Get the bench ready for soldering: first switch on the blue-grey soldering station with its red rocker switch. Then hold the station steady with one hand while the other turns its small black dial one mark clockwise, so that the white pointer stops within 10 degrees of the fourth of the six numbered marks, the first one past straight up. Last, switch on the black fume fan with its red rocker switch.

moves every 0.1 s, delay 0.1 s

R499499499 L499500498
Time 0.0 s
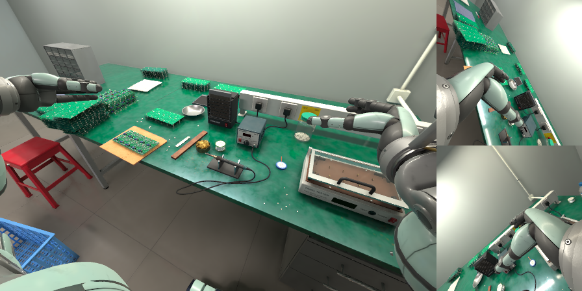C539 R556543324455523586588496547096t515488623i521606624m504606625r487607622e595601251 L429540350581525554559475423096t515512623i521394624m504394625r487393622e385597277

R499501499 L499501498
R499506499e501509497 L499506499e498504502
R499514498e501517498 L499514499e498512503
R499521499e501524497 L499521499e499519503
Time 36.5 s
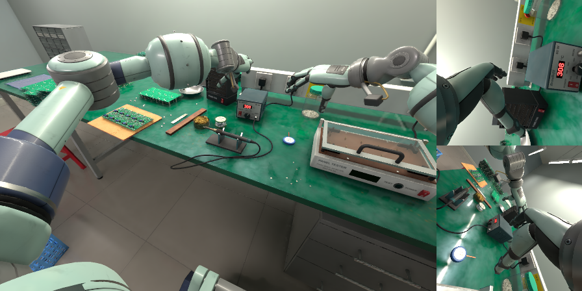C539 R569559377495586551423464553096t515488623i521604625m504607625r487607622e612546265 L517560423477568570418524449096t515524616i521383619m504381618r488381614e435530333

hold
Li500497497
Li500497497
Li500497497
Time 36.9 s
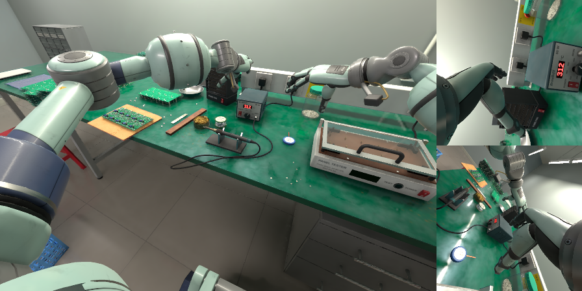C539 R569559377495586551423464553096t515488623i521604625m504607625r487607622e612546265 L517560423477568570418524449096t515524616i521383619m504381618r488381614e435530333

Li501496497
Li501496497
Li500496497
Li500496497
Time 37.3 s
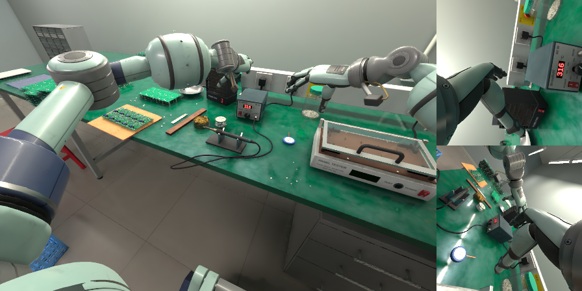C539 R569559377495586551423464553096t515488623i521604625m504607625r487607622e612546265 L517560423477568570418524449096t515524616i521383619m504381618r488381614e435530333

Li500496497
Li500496497
Li500496497
Li500496497
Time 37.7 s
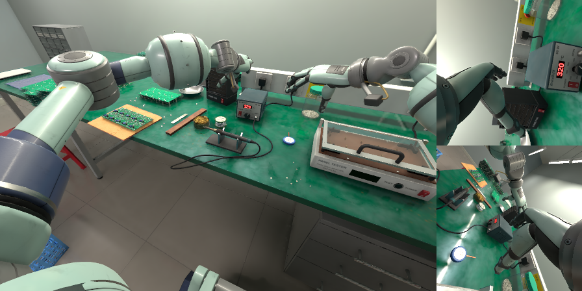C539 R569559377495586551423464553096t515488623i521604625m504607625r487607622e612546265 L517560423477568570418524449096t515524616i521383619m504381618r488381614e435530333

hold
Li501496497
Li501496497
Li500497497
Li500497497
Li500497497
Li500496497
Li500496497
Li500496497
Li501496497
Li501496497
Li500496497
Li500496497
Li500496497
Li500496497
Li500496497
Li500496497
done
